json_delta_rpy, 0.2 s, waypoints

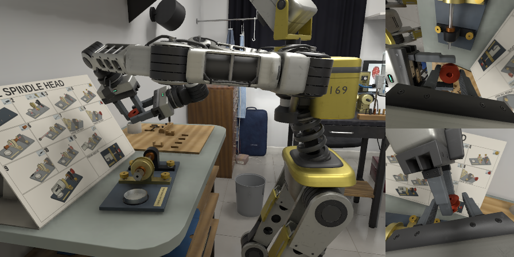R 511 42 1049, 93 6 -36, 19 -91 36, 59. L 513 43 1048, -31 -41 -86, 95 -12 -29, 43. Base. Camera 216 874 1229, 13 -96 -26, -99 -13 -2

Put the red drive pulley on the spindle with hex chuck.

{"right": {"position": {"x": -0.3, "y": 0.1, "z": 0.3}, "rotation": {"roll": -0.4, "pitch": 0.3, "yaw": -0.5}, "grip": 0.29}, "left": {"position": {"x": -0.1, "y": -0.1, "z": 0.4}, "rotation": {"roll": 0.4, "pitch": -0.3, "yaw": 0.0}, "grip": 0.30}}
